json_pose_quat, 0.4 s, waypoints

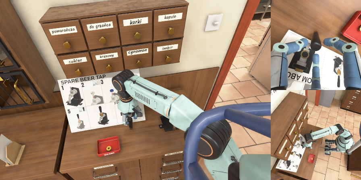R 529 257 98, 0 0 -100, 18 98 0, 41, tips 0 -29 147, 25 14 147, -25 14 146. Base. Camera 66 345 746, 69 -20 -69, -33 -94 -6
{"arm": {"position": [0.529, 0.257, 0.098], "rotation": [0.000, 0.091, 0.996, 0.002], "gripper": 0.041, "thumb": [0.000, -0.029, 0.147], "index": [0.025, 0.014, 0.147], "middle": [-0.025, 0.014, 0.146]}, "base": [0.000, 0.000, 0.000]}

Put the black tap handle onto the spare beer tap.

{"arm": {"position": [0.530, 0.257, 0.073], "rotation": [0.001, 0.091, 0.996, 0.003], "index": [0.025, 0.013, 0.146]}}
